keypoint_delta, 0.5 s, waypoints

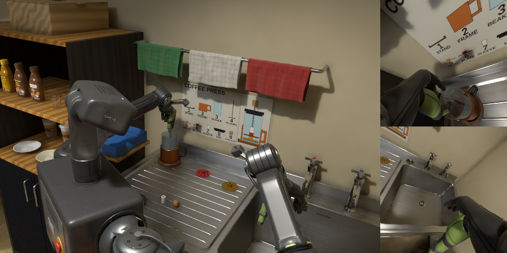R 253 544 703, 0 100 0, 82 0 57, 96, tips 15 -12 123, 21 106 124, 4 106 125, -13 107 122, -28 104 102. L -66 646 1461, 0 100 0, -19 0 -98, 17, tips 15 -24 124, 15 -70 125, 6 -43 74, -10 -40 66, -22 -39 59. Base. Camera 832, 2 40 92, 100 -4 0

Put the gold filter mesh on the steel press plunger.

R500500500500500500500500500 L500473497499501507498500498t500500500i500500500m500500501r500500500l501500499 B500500500
